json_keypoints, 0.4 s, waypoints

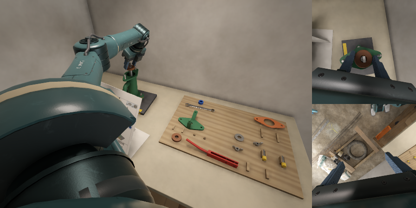R 357 -382 428, 0 0 -100, 0 100 0, 110. L 410 774 246, -10 49 -87, 98 20 0, 47. Base. Head 54 40. Camera 79 69 617, 45 62 -64, 81 -58 0
{"right": {"points": [356.8, -382.3, 547.9, 356.9, -447.3, 427.9, 356.8, -317.3, 428.0]}, "left": {"points": [421.9, 715.5, 350.7, 443.2, 780.3, 246.4, 377.4, 767.2, 246.4]}, "base": [0.0, 0.0, 0.000], "head": [0.949, 0.700]}

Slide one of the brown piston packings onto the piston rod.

{"left": {"points": [422.0, 715.5, 339.4, 441.0, 779.8, 235.1, 379.7, 767.6, 235.1]}, "head": [0.947, 0.700]}
